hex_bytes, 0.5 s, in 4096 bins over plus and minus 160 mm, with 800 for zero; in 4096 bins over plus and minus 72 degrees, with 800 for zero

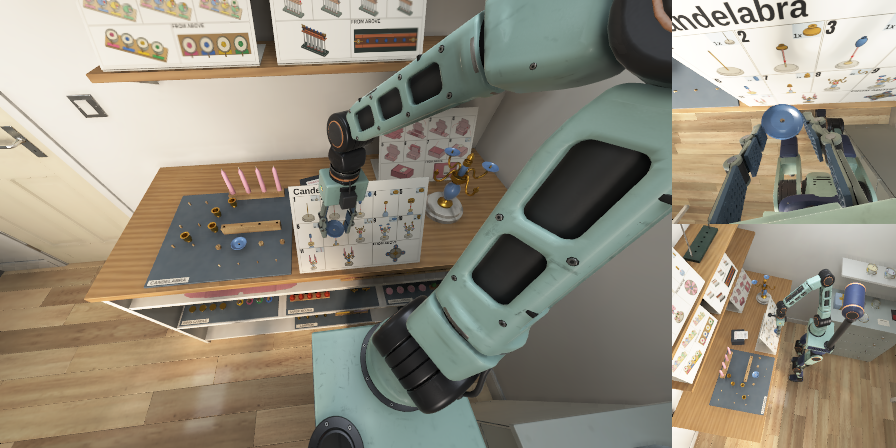R 0 495 363, -10 99 -4, 95 10 30, 54. Base. Head -7 53. Camera 716, 0 80 60, 100 0 0

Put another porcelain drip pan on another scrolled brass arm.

7BFDC264A7E47F5969AE0800800800800800
